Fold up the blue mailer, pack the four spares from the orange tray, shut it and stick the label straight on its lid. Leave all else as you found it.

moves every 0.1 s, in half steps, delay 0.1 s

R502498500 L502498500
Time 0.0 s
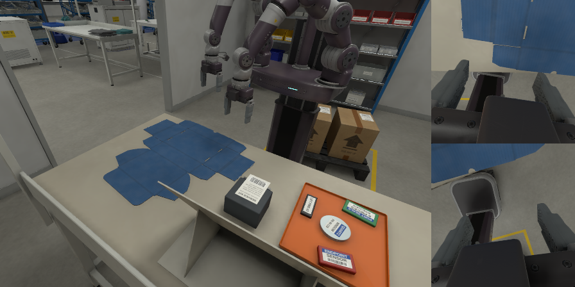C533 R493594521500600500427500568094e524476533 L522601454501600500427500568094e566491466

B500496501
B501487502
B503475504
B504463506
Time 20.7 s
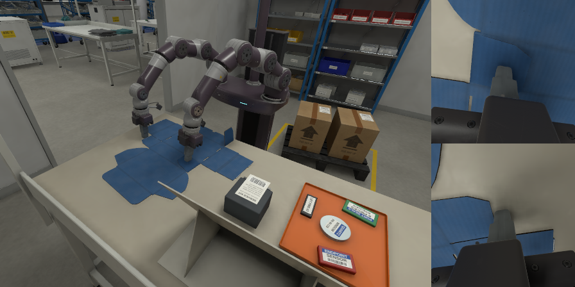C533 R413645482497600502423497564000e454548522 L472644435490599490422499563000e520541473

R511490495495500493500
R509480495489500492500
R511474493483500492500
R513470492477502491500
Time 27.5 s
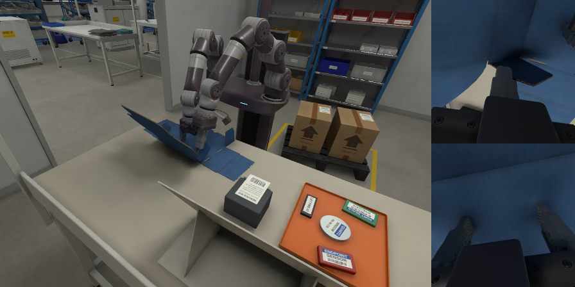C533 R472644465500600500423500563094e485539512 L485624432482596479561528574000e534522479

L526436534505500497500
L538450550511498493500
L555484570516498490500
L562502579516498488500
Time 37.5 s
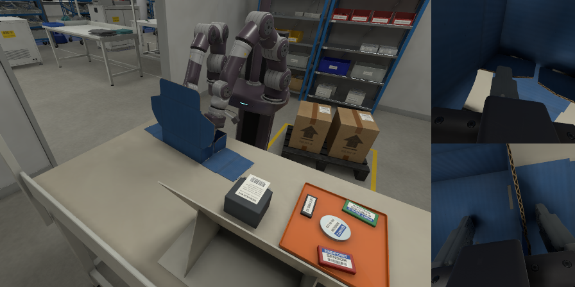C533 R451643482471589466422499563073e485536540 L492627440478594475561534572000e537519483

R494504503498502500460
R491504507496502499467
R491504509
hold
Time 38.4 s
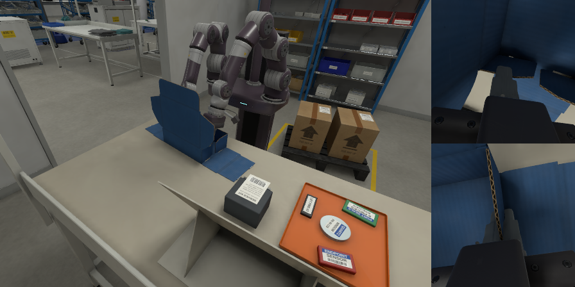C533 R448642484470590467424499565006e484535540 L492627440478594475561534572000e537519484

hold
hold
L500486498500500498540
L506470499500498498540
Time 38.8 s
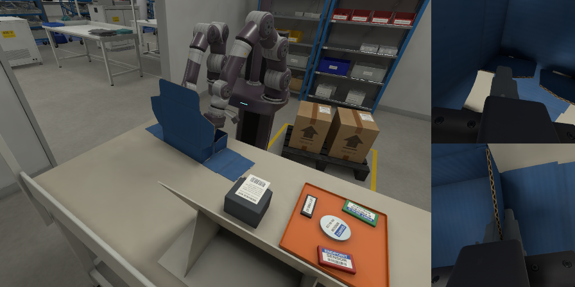C533 R448642484470589466424499565006e484536540 L492627440478594475561534572000e537519483

L538468501502492500528
L568478503506486501500
L565490495508476501500
L546498486510466501500
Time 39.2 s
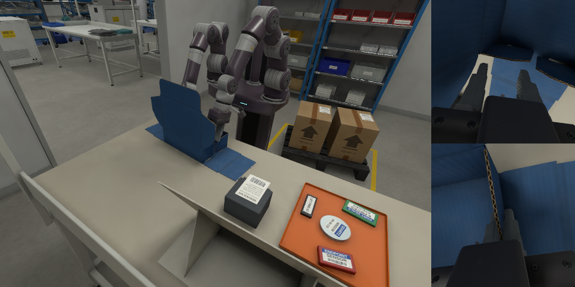C533 R449642484471589466424500565006e484536540 L500622441479595475557532576044e544514486

L531502482512462502500
L525502481512462502500
L525502483512464500500
L525502483510464499500
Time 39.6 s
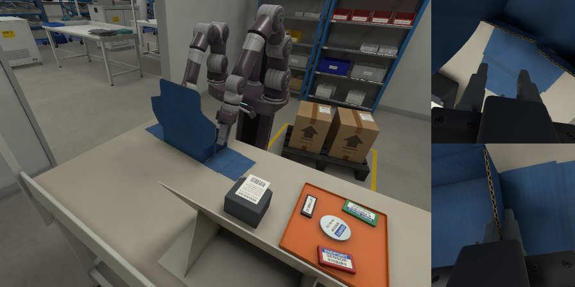C533 R449642484471589466424500565006e484536540 L509622437485597479531525592044e547514483

L525502483510462501500
L525502483510462501500
L525500481508464499500
L523502481508464499500
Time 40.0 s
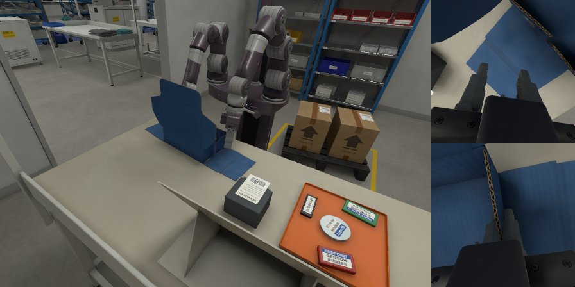C533 R449642484471589466424500565006e484536540 L514622434489598482507518598044e548514481

L525502483508462499500
L525502483508462499500
L525502483508464499500
L523502483508464499500
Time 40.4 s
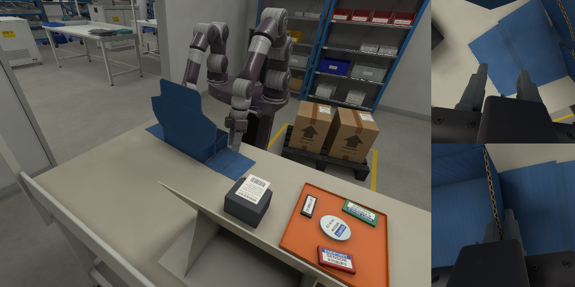C533 R449642484471589466424500565006e484536540 L520623429494599487476511596044e549516477

L525502483508462499500
L525502483508462499500
L525502483508464499500
L523502483506464497500
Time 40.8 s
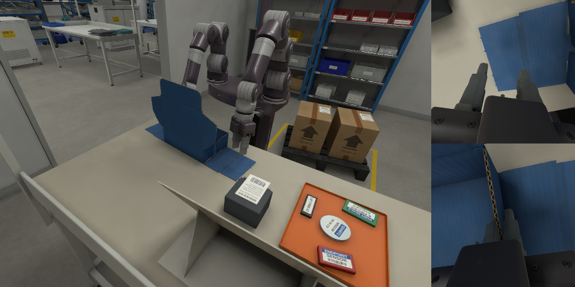C533 R449642484471590466424500565006e484536540 L525623425498600492450505586044e551518473

L525508481506462497500
L529516480506464497500
L536540475504472499500
L539566469502480498500
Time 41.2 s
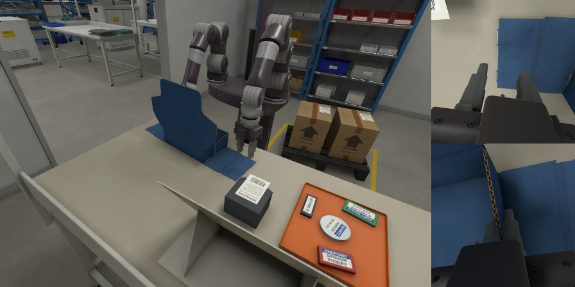C533 R449642484471590466424500565006e484536540 L530625422501600497430503572044e552520469

L537582469502488498500
L532584474
L520566485
L507542495
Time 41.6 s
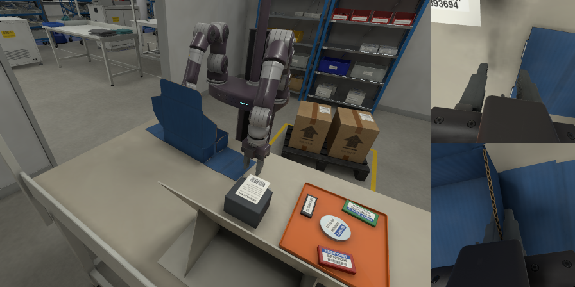C533 R449643484471590466424500565006e484536540 L538641415502600500423502564044e553532458

L500520500
hold
hold
L503504510
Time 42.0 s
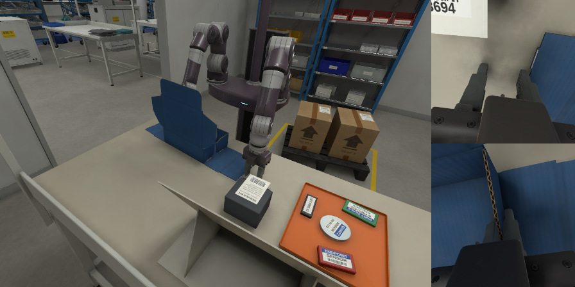C533 R449643484471590466424500565006e484536540 L539646414502600499423502564044e553535456

L503504519498498500500
L501504520
R498512498 L498504518
L496498512504500501500
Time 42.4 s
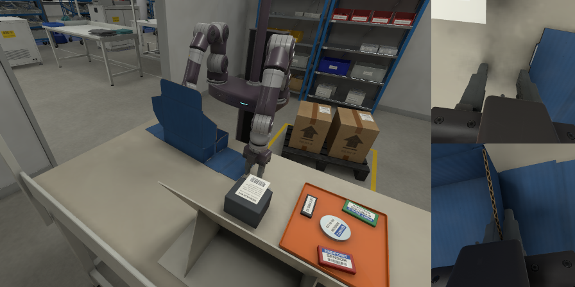C533 R449643484471590466424500565006e484536540 L539646417501600498422502563043e553533457

L495492509506500503500
L493484507505502511500
L493482509506502517500
L490482511509500525500
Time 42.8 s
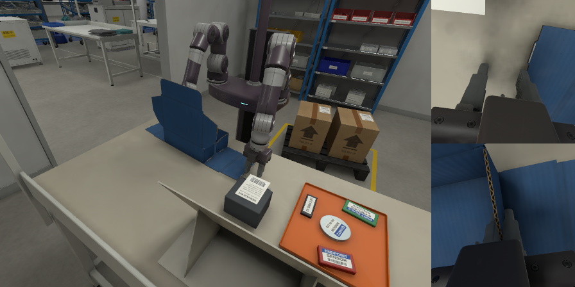C533 R449643484471590466423500564006e484536540 L539645417498600500422498563043e555532458

L490482511512498532500
L488480513512498534500
L484480514512498534500
L480480515510496534500
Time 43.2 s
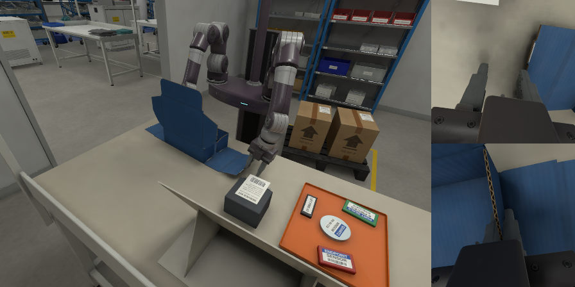C533 R449643484471590466423500564006e484536540 L538641418477597507424478561043e562531457

L479480517508496531500
L477480519507498523500
L475484521506500513500
L473488522
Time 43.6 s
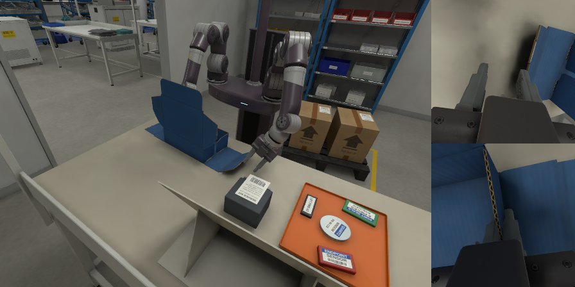C533 R449643484471589466424500564006e484536540 L535636421457589511429458557043e566530457

L471490522
L470494524
L470498524
L470504524502502498500
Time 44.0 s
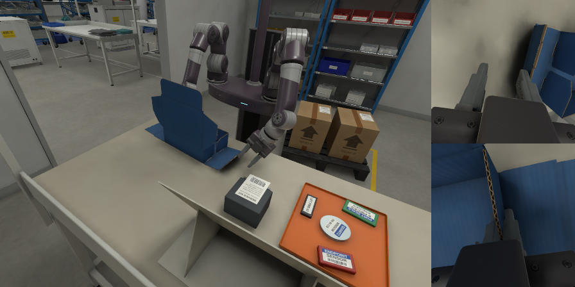C533 R449643484471589466424500565006e484536540 L530634425455588513430456557043e564528459

L470510524505504497500
L475522519503504490500
L486532510498504484500
L495538503491504479500
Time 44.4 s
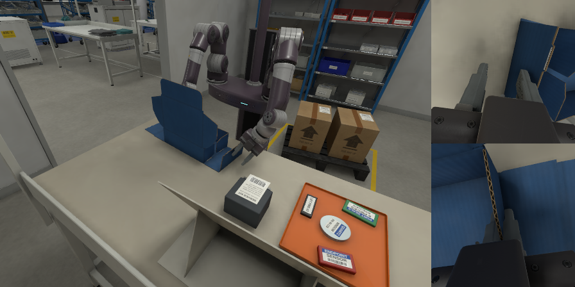C533 R449643484471589466424500565006e484536540 L524637430458590515429458557043e560529460

L495536503489502476500
L491510507
L486482510
L484466512498500500500
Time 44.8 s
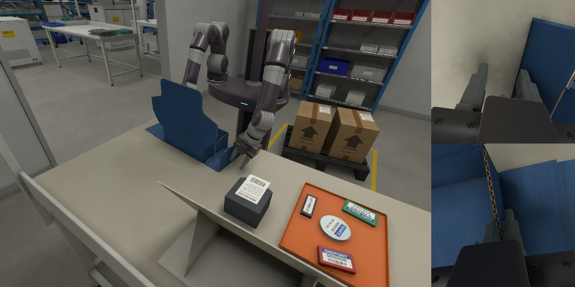C533 R449643484471589466424500565006e484536540 L523641431471595511426471560043e554529462

L480460515496500497500
L475458517493500493500
L473458521489500488500
L471460522488500484500
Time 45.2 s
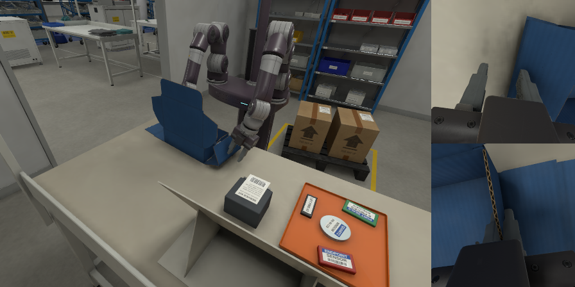C533 R449643484471589466424500565006e484536540 L520633434475597507425476561043e552521469

L468464524488500482500
L464470525488500484500
L464478525488500486500
L464486525490500486500
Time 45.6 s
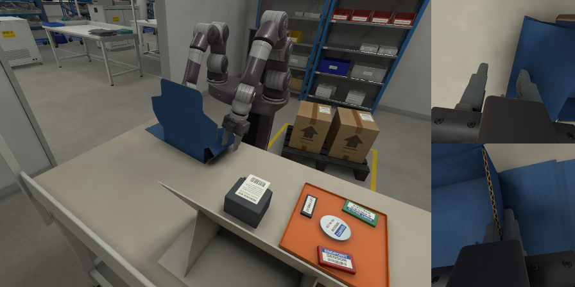C533 R449643484471589466424500565006e484536540 L514626438486599499423490563043e548517477

L464492527491500489500
L464498527
L464504525498500498500
L469508522
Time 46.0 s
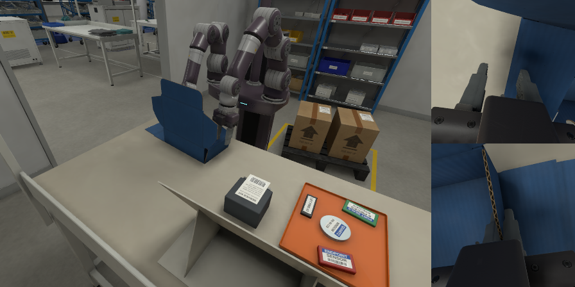C533 R449643484471589466424500565006e484536540 L507624444493599492422499563044e543515482

L473508519
L478512515497500504500
L482518514493500507500
L489528509488500511500
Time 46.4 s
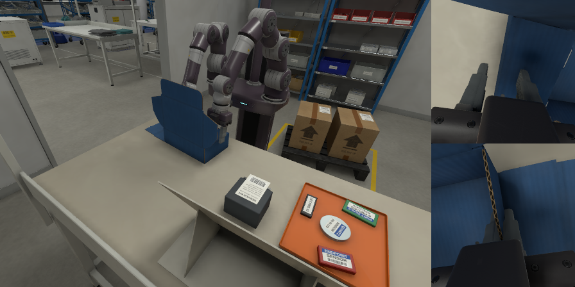C533 R449643484471589466424500564006e484536540 L501626448493599491422500563043e539516484

L496538501484500512500e488510496
L498546498480500513500e485516494
L498550498480500513500
L497552504486502514500
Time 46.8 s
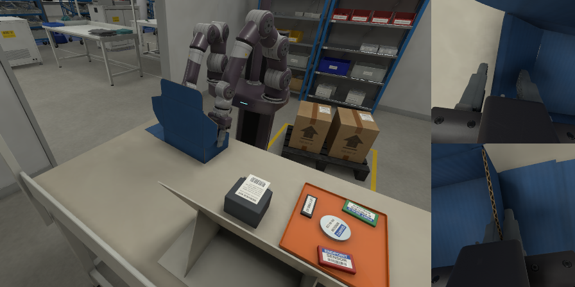C533 R449643484471589466424500564006e484536540 L500634449483596478422501563044e537520485

L500548502488502511500
L511532493488500502500
L522510485489500494500
L525498481491500491500
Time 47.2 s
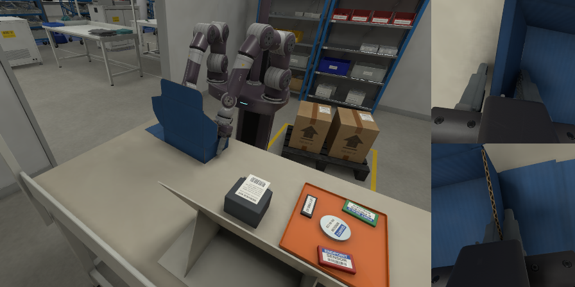C533 R449643484471589466424500564006e484536540 L501642449478593470422502563044e543531490

L523498481491500489500
L523498481491500489500
L520498485
L518500486
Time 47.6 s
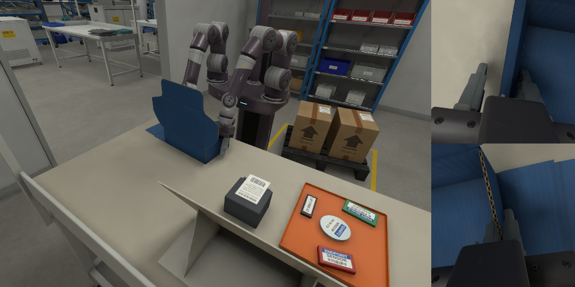C533 R449643484471589466424500565006e485536540 L504642446483592466423509563045e545531491

L516500486
hold
hold
hold
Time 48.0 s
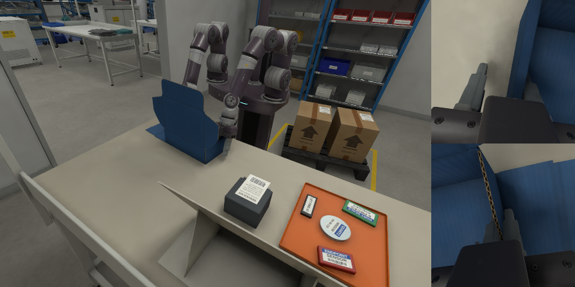C533 R449643484471589466424500565006e485536540 L506641445483592465423509563045e545531491

L505508495498500498503
L505514495
L505518497
L503516496
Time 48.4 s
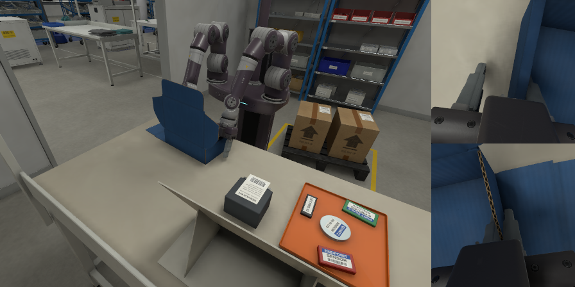C533 R449643484471589466424499565006e485536540 L506643444482592465423509563048e545532490

L500516498
L500516498
L498516500
hold
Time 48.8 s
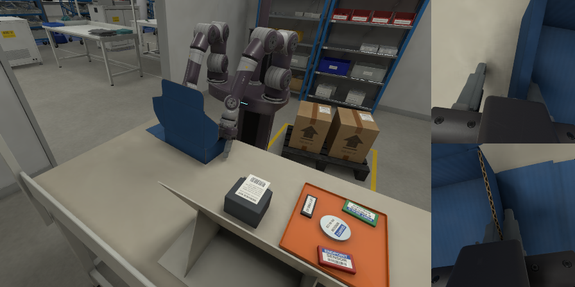C533 R449643484471589466424499565006e484536540 L506643445483593466423508563048e545532490

L496516499
L494516499
L494516499
L494516501
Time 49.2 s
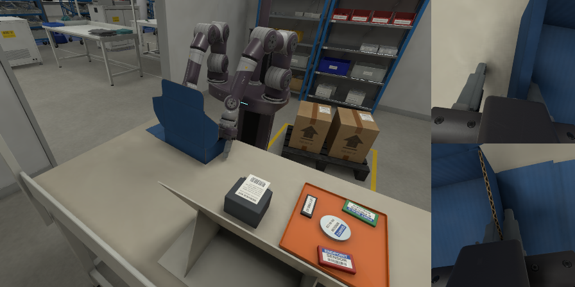C533 R449643484471589466424499564006e484536540 L506644445482593468423508564048e544532489

L492516501
hold
R496502499500500500500 L496500499500500500500
L496500497500500500500
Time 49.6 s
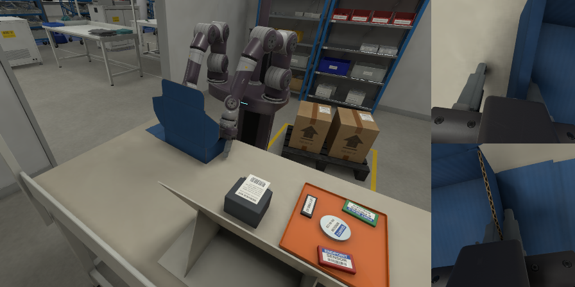C533 R449643484471589466423500564006e484536540 L507644447483594470423506564047e543531489

hold
L499502496
hold
hold
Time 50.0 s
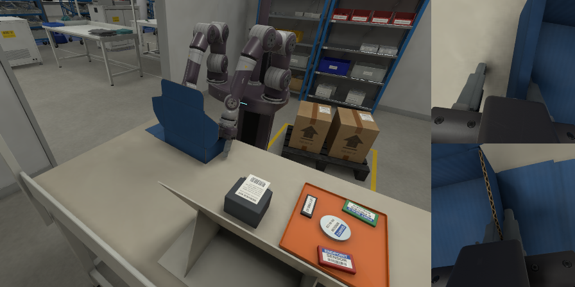C533 R449643484471590466423499564006e484536540 L506644447483594470423506564048e543530488

R498504500 L495500493494500501500
R498506500 L491498491490498503500
R498508500 L485496494491498505500
R498512500 L479500503497498506500
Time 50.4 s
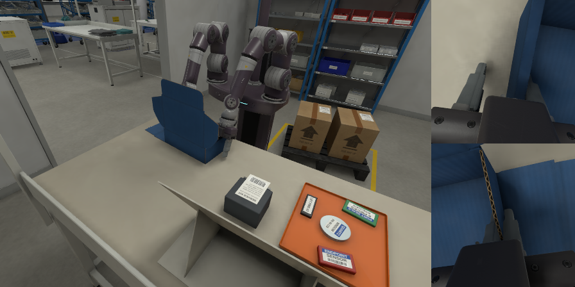C533 R449643484471590466423499564006e484536540 L505643446481592467423507563048e545532490

L483502506501500504500
L492502503500500502500
L496500497
hold
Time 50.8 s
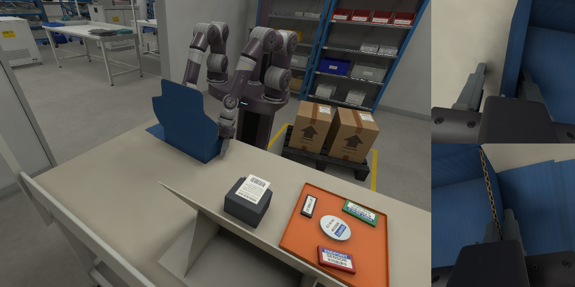C533 R449643484471590466423500564006e484536540 L503643447479592468422505563048e544532491

R498512500
L500500498
L503498496498500498500
L507498491495500493500
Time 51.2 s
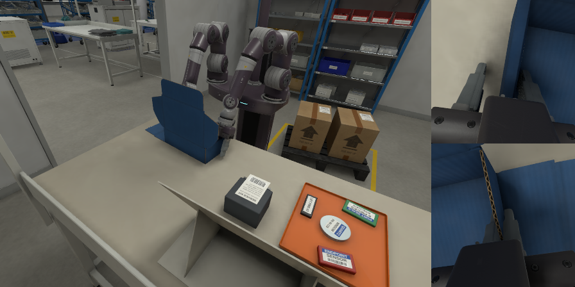C533 R449643484471590466423500564006e484536540 L503643447480592467422505563048e544532491

L512496487491500491500
L516496486493500491500
L516498488
L516500490
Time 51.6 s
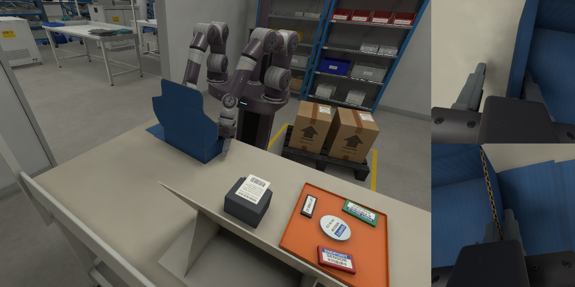C533 R449643484471590466423500564006e484536540 L506642444484592464423511563049e545533492

L514498490
L511498491
hold
L509500495498500498497
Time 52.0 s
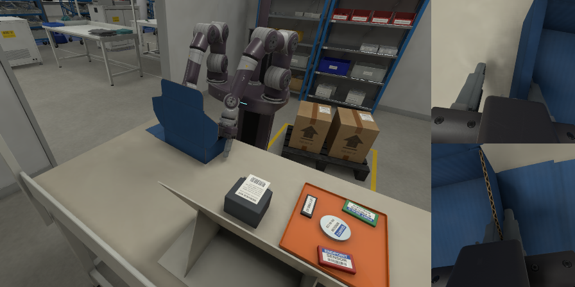C533 R449643483471590466424500564006e484536540 L507642444483592464423510563050e546532491

hold
hold
hold
L507508495
L505514495
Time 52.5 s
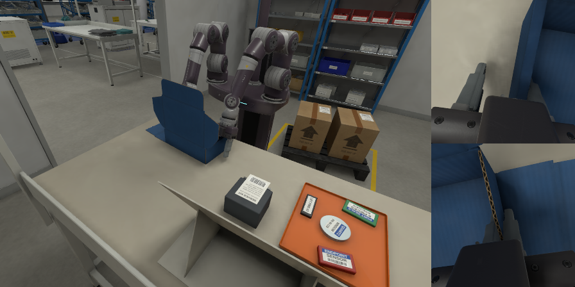C533 R449643483471590466424500564006e485536540 L507642444483592464423510563048e546532491

L505514495
L505516497
L505518497
L505518497
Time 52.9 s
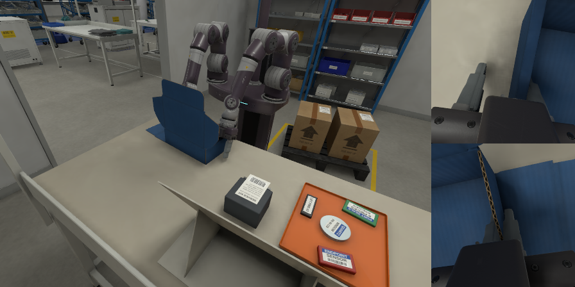C533 R449643483471590466424499564006e485536539 L506643444482592464423510563048e546533491

L505518497
hold
hold
L500512498496500497505
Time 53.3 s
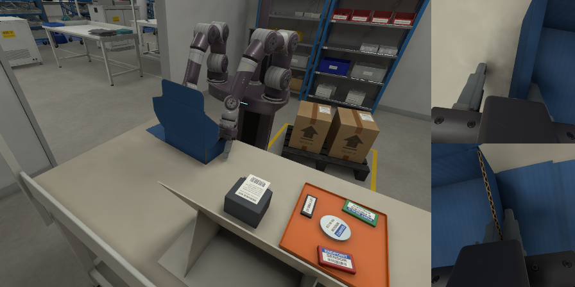C533 R449643484471590466424499564006e484536539 L507644444483592465423510563047e545533490

L496508501
L486504510501500504500
L478500515505500509500
L483500510503500506500
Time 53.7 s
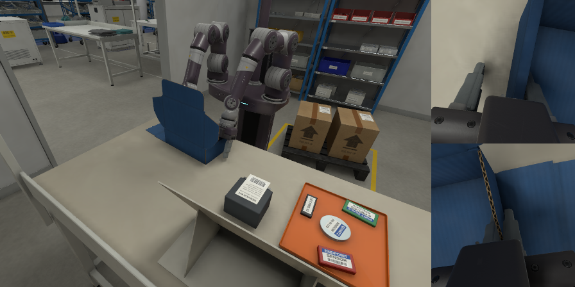C533 R449643484471590466423499564006e484536540 L505643445481593467423507563052e545533490

hold
hold
hold
R500480500505498495538 L494502501499498504497
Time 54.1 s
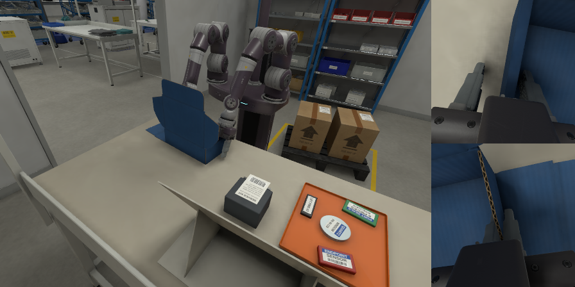C533 R449643484471590466423499564006e485536540 L504643446480593468423505563052e544532490

R502448500509498491500 L492506503503498506496
R504428501510498489500 L495508503503500506500
R505430511514500490500e489426492 L498508500501500504497
R505436519518500488500
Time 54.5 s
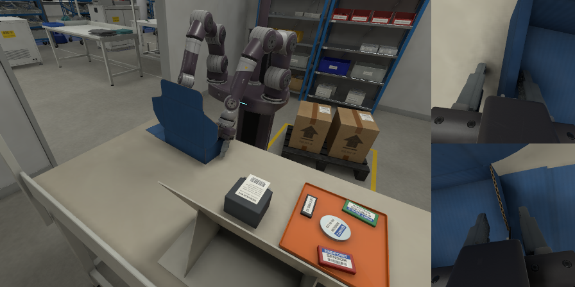C533 R450630485477594474423499564044e481519535 L503644447476592470422500563045e544532489

R496442528520500485500 L500506500500500500497
R472456543522500485500
R447472551522500487500 L500506498498500502497
R430488557519500491500
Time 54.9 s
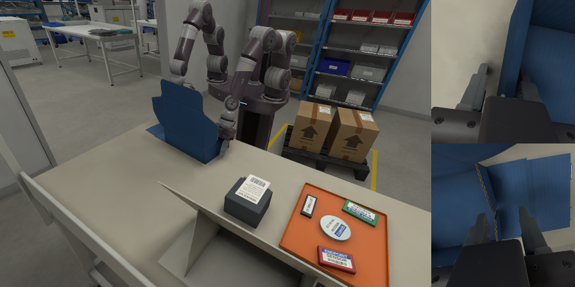C533 R445620493488599488423499563044e478513539 L503644447477593471422500563039e543531488

R423500560517500490500 L498504498498500502497
R421506558517502490500
R424516556513502492500 L500506498498500502497
R428532553509500493500 L500506498
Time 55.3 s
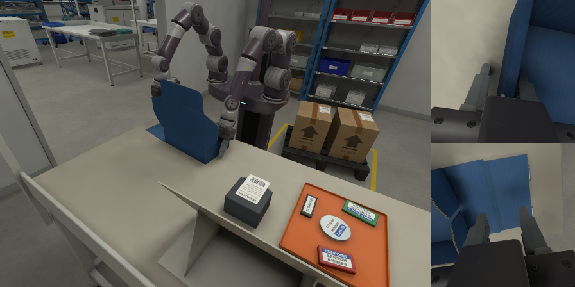C533 R431621504495600498423498563044e470516541 L503644447477593471422500563033e544531489

R437550548506500497500 L500506498498500500497
R448566543
R463558531 L500506498498500502497
R484528514
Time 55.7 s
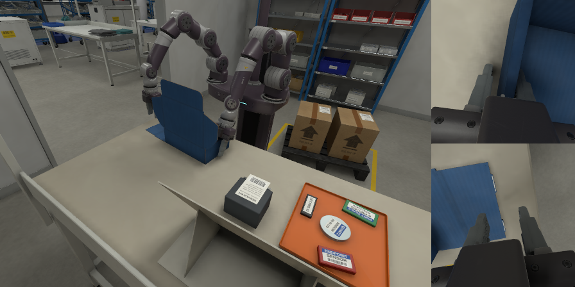C533 R417634515499600501423498563044e456526541 L503644447477593471422500563027e544531489

L500506498498498502497
hold
R502500500 L500506498498500502497
hold
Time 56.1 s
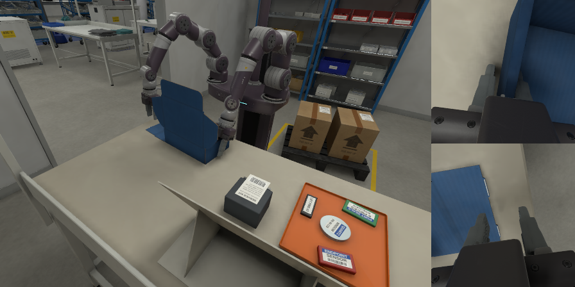C533 R417635515498600501423498563044e455526541 L503644447477593471422500563021e544531489

L500506498498500500497
hold
L500504498498500502497
hold
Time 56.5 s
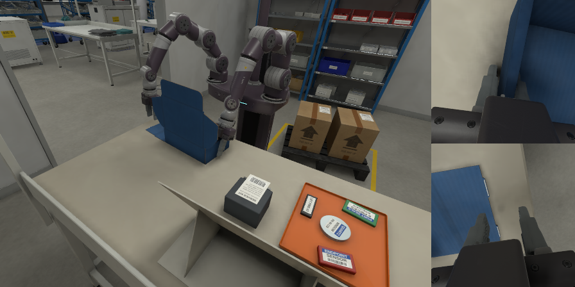C533 R417635515498600501423497563044e455526541 L503644447477593471422500563016e543531488

L500504498498498502497
hold
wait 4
R502498498
hold
